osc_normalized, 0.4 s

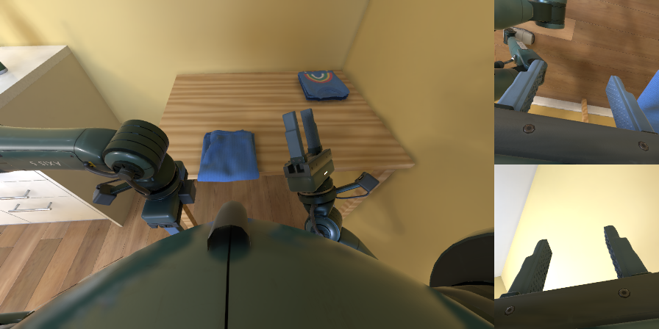R 366 -116 1058, 68 22 70, 62 -68 -39, 59. L 277 124 880, 0 0 -100, 100 -1 0, 70. Base. Head -4 52. Camera 103 -5 1267, 62 -4 -79, -7 -100 0

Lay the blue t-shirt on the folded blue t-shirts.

[0.000, 0.000, 0.000, 0.000, 0.000, 0.000, -0.08, 0.000, 0.000, 0.000, 0.000, 0.000, 0.000, -0.27, -0.255, 0.076, 0.000, 0.000, 0.000]
